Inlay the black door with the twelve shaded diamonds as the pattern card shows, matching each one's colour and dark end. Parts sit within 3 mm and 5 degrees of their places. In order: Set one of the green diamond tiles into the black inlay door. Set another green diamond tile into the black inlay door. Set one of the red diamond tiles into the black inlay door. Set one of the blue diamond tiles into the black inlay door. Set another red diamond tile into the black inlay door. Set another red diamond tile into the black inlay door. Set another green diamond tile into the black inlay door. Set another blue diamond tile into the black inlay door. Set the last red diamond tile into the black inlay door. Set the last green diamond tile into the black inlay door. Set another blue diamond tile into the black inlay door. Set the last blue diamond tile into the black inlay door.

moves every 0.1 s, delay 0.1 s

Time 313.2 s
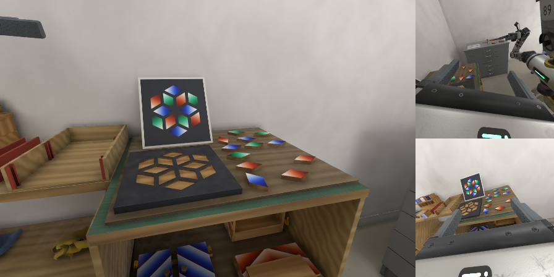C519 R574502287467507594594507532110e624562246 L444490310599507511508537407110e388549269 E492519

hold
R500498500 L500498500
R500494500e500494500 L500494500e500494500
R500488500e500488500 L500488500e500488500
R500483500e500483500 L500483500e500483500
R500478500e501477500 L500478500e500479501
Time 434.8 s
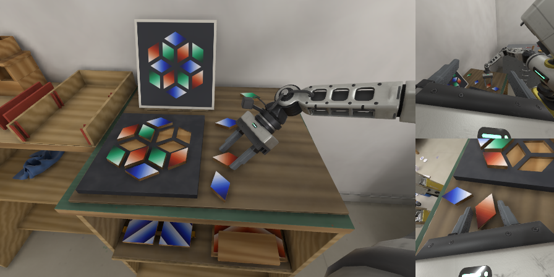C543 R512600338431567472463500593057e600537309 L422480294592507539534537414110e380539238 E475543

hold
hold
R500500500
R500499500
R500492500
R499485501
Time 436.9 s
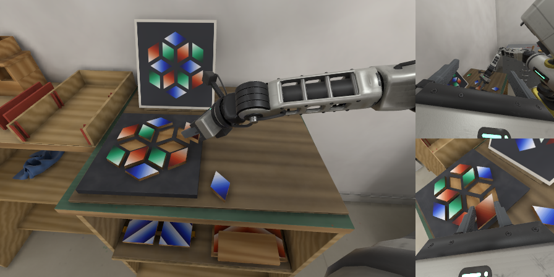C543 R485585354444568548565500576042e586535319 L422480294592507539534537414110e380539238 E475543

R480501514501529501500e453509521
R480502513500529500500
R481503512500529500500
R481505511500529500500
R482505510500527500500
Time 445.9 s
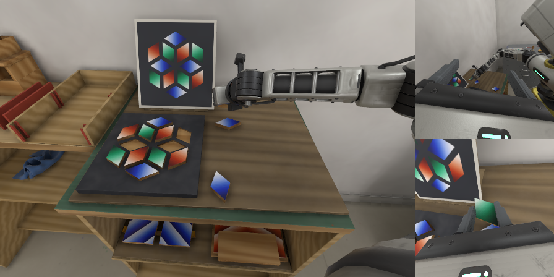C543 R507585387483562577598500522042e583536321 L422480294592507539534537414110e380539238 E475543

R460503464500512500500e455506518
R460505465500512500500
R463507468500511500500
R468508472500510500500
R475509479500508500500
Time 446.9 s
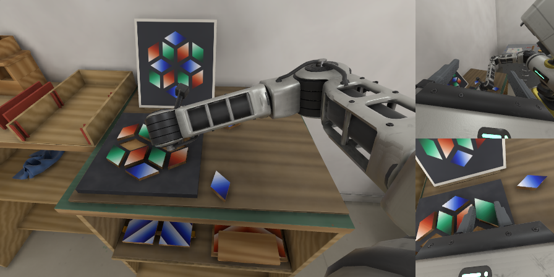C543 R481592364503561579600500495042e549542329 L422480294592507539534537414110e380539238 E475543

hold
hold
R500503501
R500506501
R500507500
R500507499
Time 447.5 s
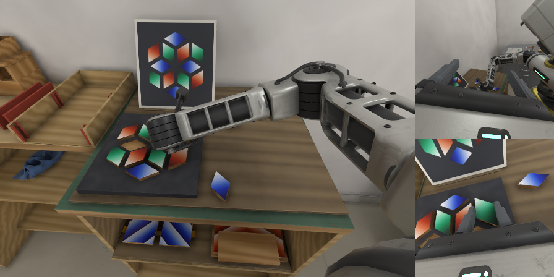C543 R481594364503561579600500496042e549543328 L422480294592507539534537414110e380540238 E475543

R500506500
R500505500
R500504500
R500504500
hold
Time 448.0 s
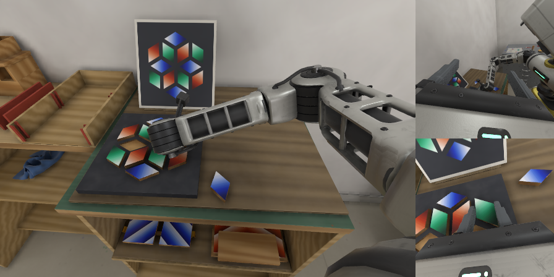C543 R481597364503561579600500496042e548544328 L422480294592507539534537414110e380540238 E475543

hold
R500500500500500500510
R500500500500500500504
R500499500
R500494500
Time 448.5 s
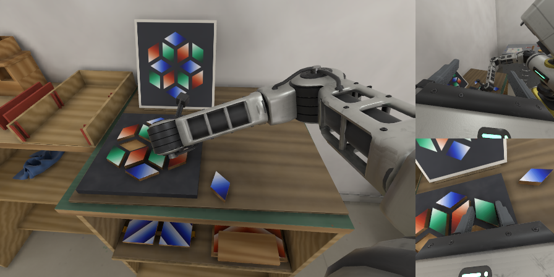C543 R481597364503561579600500496046e548544328 L422480294592507539534537414110e380540238 E475543

R501487501
R504482502500497500500
R509480504500492500511
R517482508499485500500
R524486512499479500500
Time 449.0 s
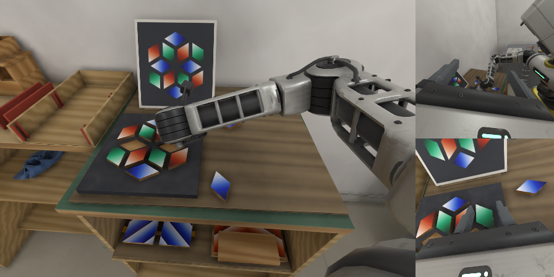C543 R485588366494562578600500508057e559539328 L422480294592507539534537414110e380540238 E475543

R528492513499474500500
R530496512499472500500
R531499512499472499500
R530502511499472499500e548487473
R527503510499475500500
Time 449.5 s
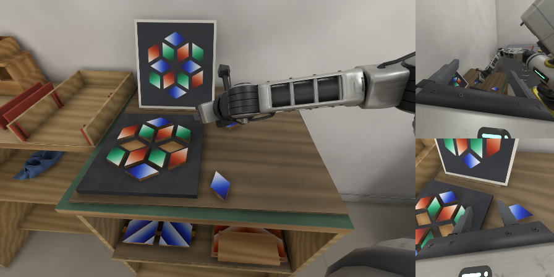C543 R501586373458564564583499555057e590532317 L422480294592507539534537414110e380540238 E475543

R523504508499479500500
R520505507500481500500e515487488 Le500501500
R517504506500484500500
R515503505500487500500
R513505504500489499500e505501496
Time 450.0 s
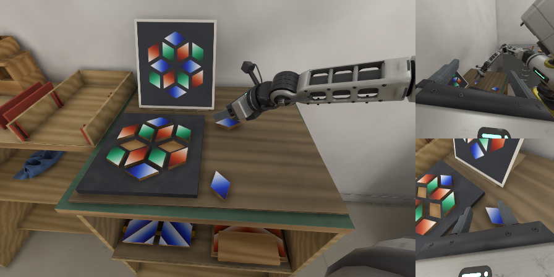C543 R512588376439564547561500579057e599526310 L422480294592507539534537414110e380539238 E475543

R513507505500489499500
R513509504500488500500
R511509503500489500500
R506508501500493500500
R502505500
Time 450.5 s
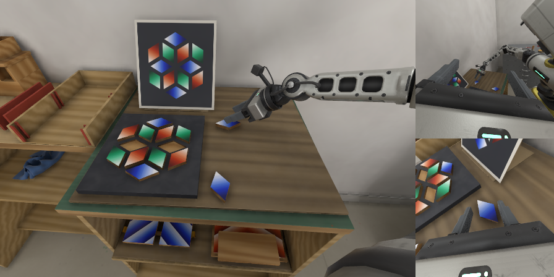C543 R518593378432564535546500589057e600531309 L422480294592507539534537414110e380540238 E475543

R500503500500499500500
hold
hold
hold
R496503501
R493507503
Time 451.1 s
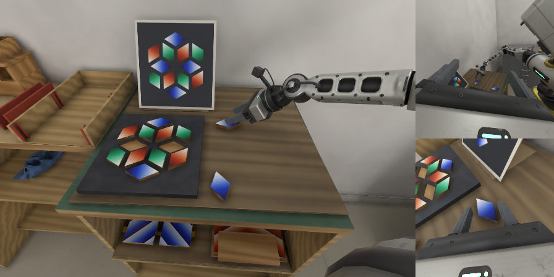C543 R518594378432564535546500589057e599532309 L422480294592507539534537414110e380540238 E475543

R493510503
R495509502
R497509501
R499509501
R500507500
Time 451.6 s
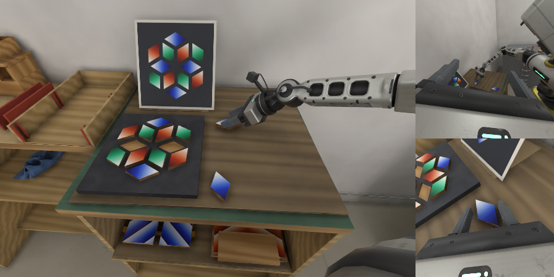C543 R515598380432564535546500589057e597534312 L422480294592507539534537414110e380540238 E475543

R500504500
hold
hold
R500500500500500500475
hold
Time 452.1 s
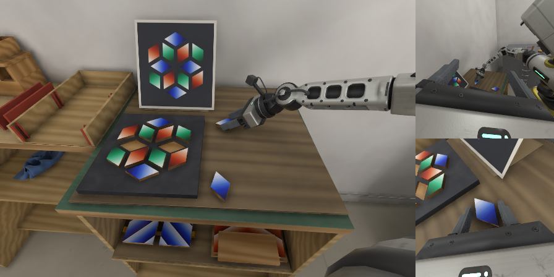C543 R515600380432564535546500589057e596535312 L422480294592507539534537414110e380540238 E475543

hold
hold
R500499500
R501493500
R500485500
R495480498
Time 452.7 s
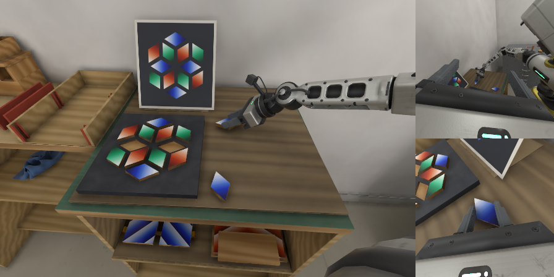C543 R515598380432564535546500589042e597533311 L422480294592507539534537414110e380540238 E475543

R489480495
R478482492
R467484488500501500500
R460487485500502500500
R456490483500502500500
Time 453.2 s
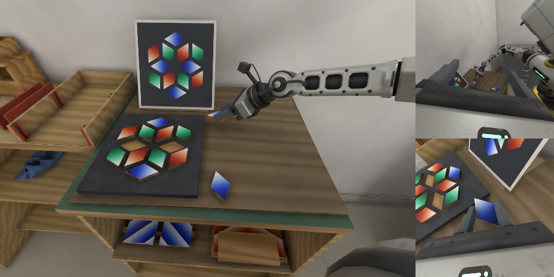C543 R504588375432564536547500589042e593526315 L422480294592507539534537414110e380540238 E475543

R454493483500502500500e475491516
R454495483500502500500e475500515
R455498483500502500500e473507515
R454498483500502501500e469508515
R454500483500503501500
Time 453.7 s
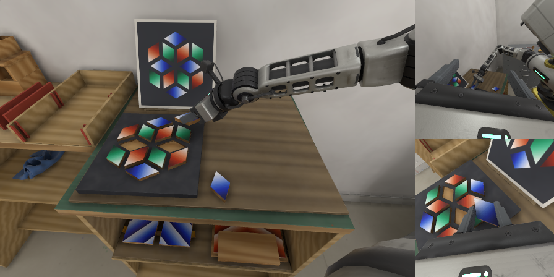C543 R479585366434565538549499587042e577525324 L422480294592507539534537414110e380540238 E475543

R454502483
R454503483500502500500
R455505483500502500500e459509509
R460507484500502500500
R466508487
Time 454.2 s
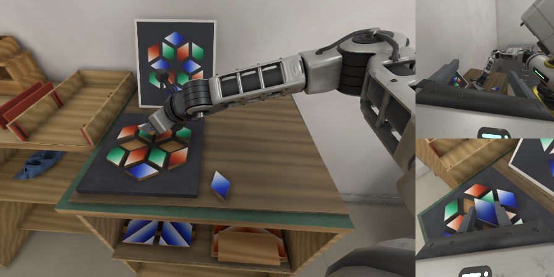C543 R454586357435564540552500585042e557531329 L422480294592507539534537414110e380539238 E475543

R474509490500501500500
R482508493500501501500
R490508496
R496506498
R498503499500500500500
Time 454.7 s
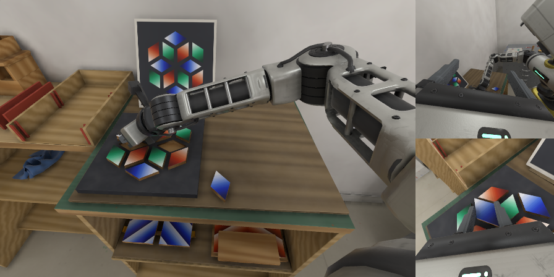C543 R443591353435564541554500584042e548536329 L422480294592507539534537414110e380539238 E475543

hold
hold
hold
R500503500
R500507500
R500508499
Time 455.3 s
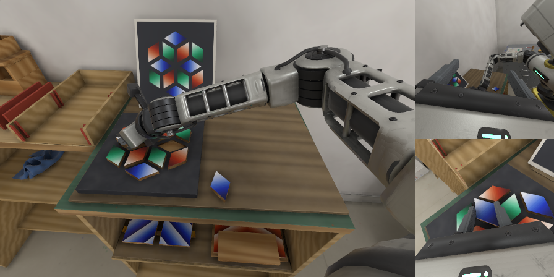C543 R443592353435564541554500584042e548537329 L422480294592507539534537414110e380539238 E475543

R500506500
R500505500
R500505500
R500505500
R500504500e498499500
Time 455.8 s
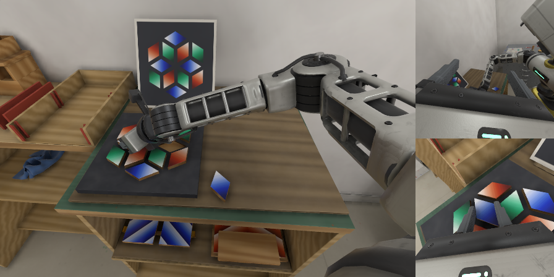C543 R443596352435564541554500584042e547540329 L422480294592507539534537414110e380539238 E475543

hold
hold
hold
hold
R500501500500500500510
R500501500500500500504
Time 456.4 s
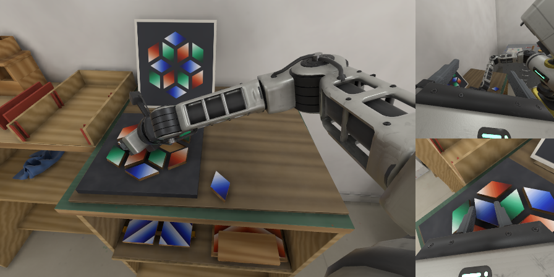C543 R443597353435564542554500584042e547539329 L422480294592507539534537414110e380539238 E475543

R500499500
R500494500
R501487500
R506483497500498500500
R513481494500496500540
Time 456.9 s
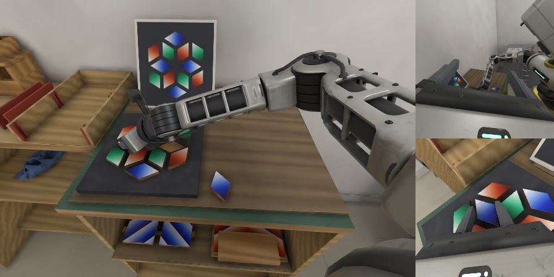C543 R443593352435564541554500584046e549537329 L422480294592507539534537414110e380539238 E475543

R524483488500492499540
R534486482499488499540e539479497
R541491478499485499525e545477493 Le500500500
R545494476499484498500
R547498474499483498500
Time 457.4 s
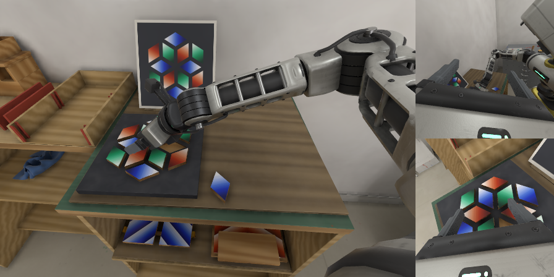C543 R463586342429566525533500594100e570526326 L422480294592507539534537414110e380539238 E475543

R547500474499483498500
R543502477499484498500e533476482
R538503480500486499500e528481482
R537504481500487499500e534501479
R540506479500486498500e543521473
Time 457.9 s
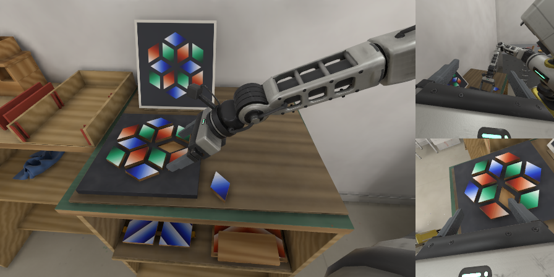C543 R483586331426567507508499600100e590519316 L422480294592507539534537414110e380540238 E475543

R542507478499485498500e543526469
R540508479499486499500
R536509481500487499500
R528510485500490499500
R519510490500493499500
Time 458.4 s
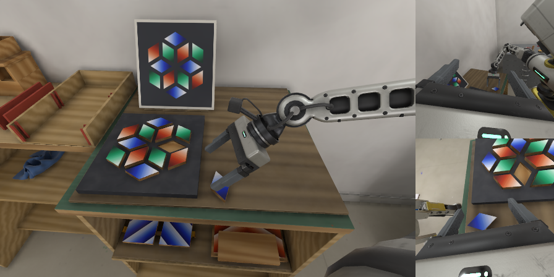C543 R504590320428569489484500599100e607529301 L422480294592507539534537414110e380540238 E475543

R511509494500496499500
R506507497
hold
hold
R499501500500499500500
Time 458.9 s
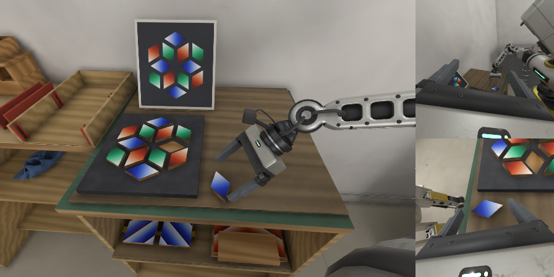C543 R508593318430569485479500598100e609530299 L422480294592507539534537414110e380540238 E475543

R496504500
R493507499
R493509499
R495509499
R498509500
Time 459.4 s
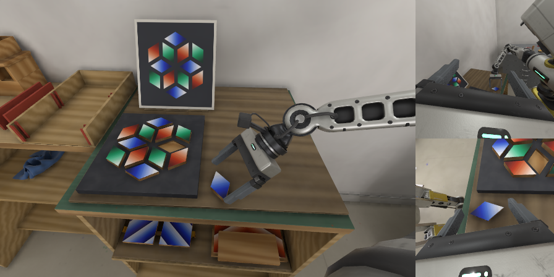C543 R506596318430569485478500598100e606530303 L422480294592507539534537414110e380540238 E475543

R500509500
R500506500
R500504500
hold
R500500500500500500475
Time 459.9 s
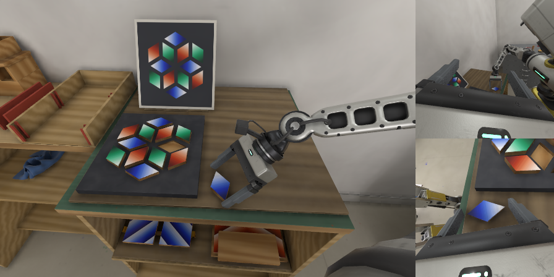C543 R505600318430569485478500598100e605530304 L422480294592507539534537414110e380540238 E475543

hold
hold
R500500500
R500499500
R500492500
R499485501500501500500
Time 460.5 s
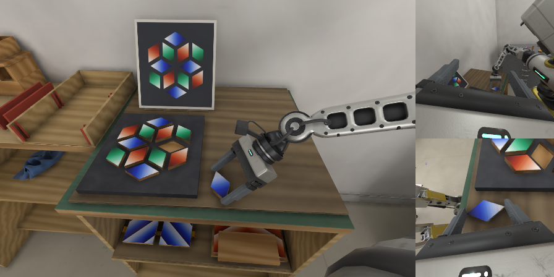C543 R505598317430569485478500598085e606530303 L422480294592507539534537414110e380540238 E475543

R496480503500505500500
R493479506500509500500
R489482511500515500500
R485486515500521500500
R484490516500522500500
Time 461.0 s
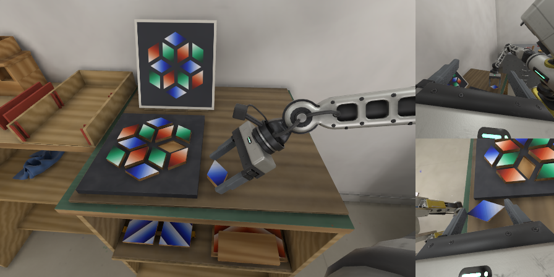C543 R502589321428570498496500600085e606528303 L422480294592507539534537414110e380540238 E475543

R485492515499522500500e490501512
R485494515499522500500e488502514
R485496517500524500500
R484496518501525500500
R483497520500527501500
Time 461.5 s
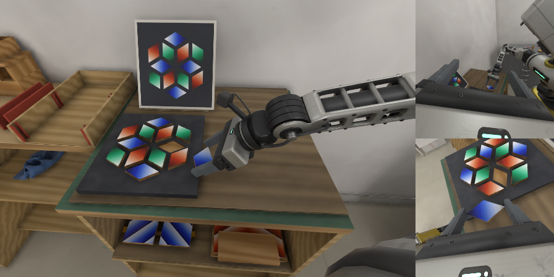C543 R493586330434570527537500593085e597529311 L422480294592507539534537414110e380540238 E475543

R483497520500529501500
R483498520500530501500e456505528
R483499519501529501500
R484501519500529500500
R484503518500529500500
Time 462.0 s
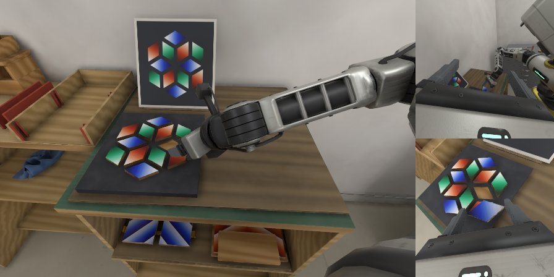C543 R484584340456569557579500561085e574532325 L422479294592507539534537414110e380539238 E475543

R485504518500529500500
R485505517500529500500
R487506514500526500500e450507504
R488507512500522499500
R491508510500518500500
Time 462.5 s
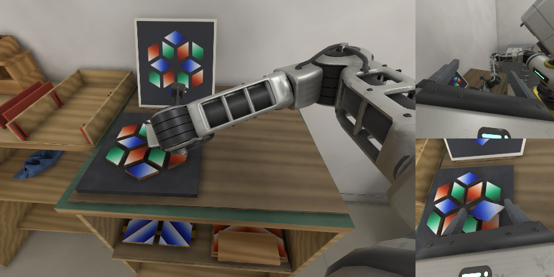C543 R476588349490569571599500514085e548537329 L422480294592507539534537414110e380539238 E475543

R493509507500513500500
R496507504500508500500
R498507502500504500500
hold
hold
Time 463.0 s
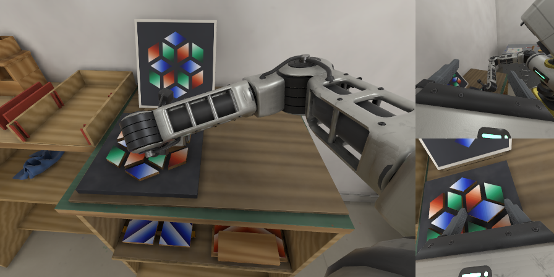C543 R473592352503570572600500495085e540540328 L422480294592507539534537414110e380539238 E475543

R500500500
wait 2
R500503500
R500506500
R499507500
R499507500
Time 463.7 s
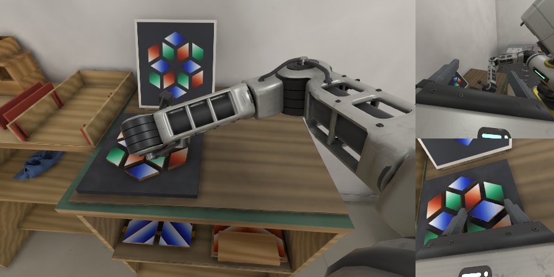C543 R473594352503570572600500496085e540541328 L422480294592507539534537414110e380539238 E475543

R500506500
R500505500
R500504500
R500505500
hold
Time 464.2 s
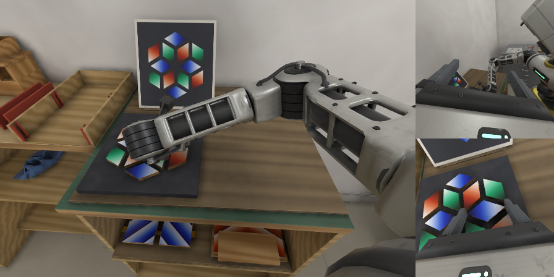C543 R473596352503569572600500496085e540543328 L422480294592507539534537414110e380539238 E475543

hold
hold
hold
R500501501500500500510
R500501501500500500505
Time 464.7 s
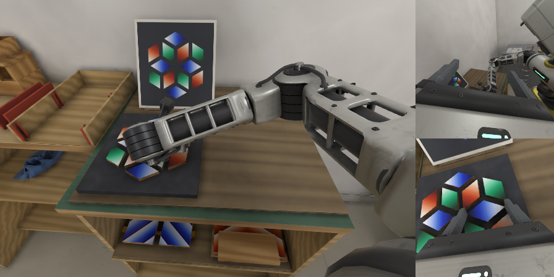C543 R473597352503570572600500496085e540543328 L422480294592507539534537414110e380539238 E475543

R500500500
R500494500
R500487500
R501480500500497500500
R503476499500493500516
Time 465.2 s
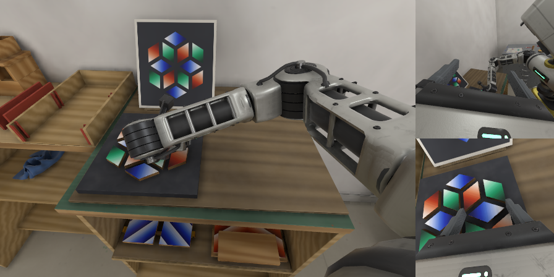C543 R473593352503570572600500496090e541540328 L422480294592507539534537414110e380539238 E475543

R505474497501486500500
R507472497501480501500
R510473496501476501500e542479499
R511476495501474500500
R511479494501473500500
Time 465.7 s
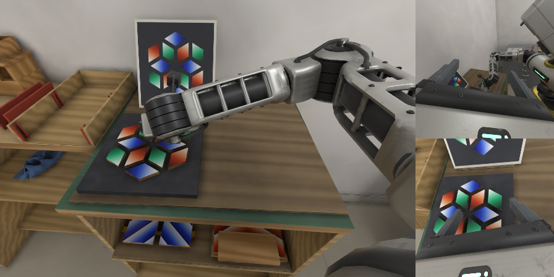C543 R477580350478568570596500529106e561532329 L422481294592507539534537414110e380540238 E475543

R510480494501473501500
R511481493501473501500
R511482492501473501500
R511483492501473501500
R512484492501473501500
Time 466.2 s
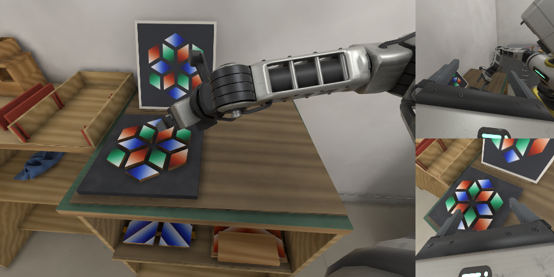C543 R483570346446567551569500572106e587527319 L422481294592507539534537414110e380540238 E475543

R511485492501475501500
R509487493501478501500
R507490494501483501500
R506493496500488501500
R504496497500491501500
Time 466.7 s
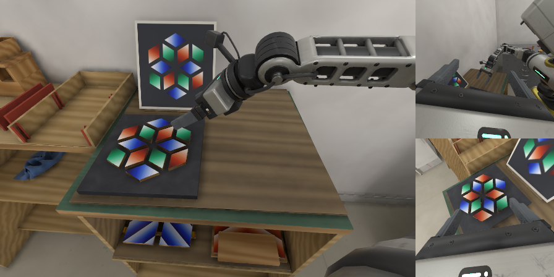C543 R488562343429565527536500593106e598526311 L422481294592507539534537414110e380540238 E475543

R502498499500494500500
R501499499
hold
hold
hold
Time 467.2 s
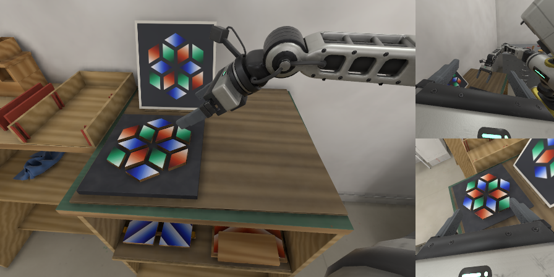C543 R489561342427564522529500596106e599526310 L422481294592507539534537414110e380540238 E475543

hold
hold
R500501500
hold
hold
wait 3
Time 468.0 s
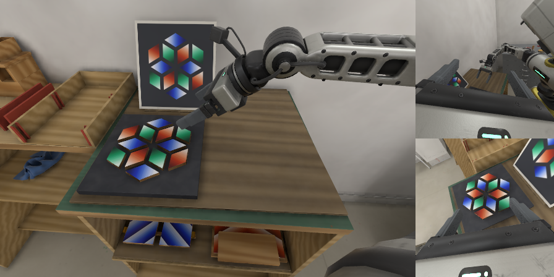C543 R489562342427564522529500596106e599526310 L422481294592507539534537414110e380540238 E475543

hold
hold
hold
hold
hold
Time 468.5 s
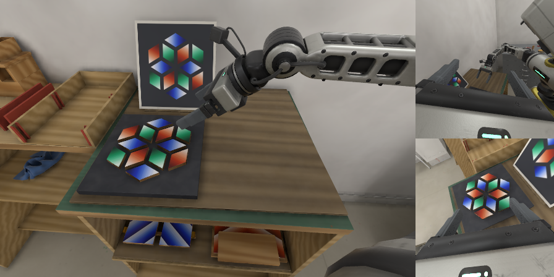C543 R489562342427564522529500596106e599526310 L422481294592507539534537414110e380540238 E475543

done
